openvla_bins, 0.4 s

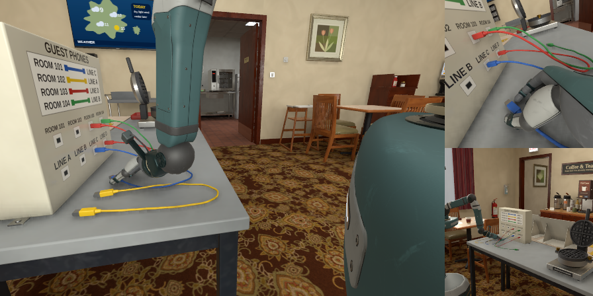R -280 78 557, -85 51 14, -1 -28 96, 15, tips 15 26 125, 16 69 125, 6 44 74. Base. Camera 1023, 0 -96 -28

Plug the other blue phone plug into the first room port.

128 128 128 128 128 128 13 128 133 128 128 123 128 128 128 128 128 128 128
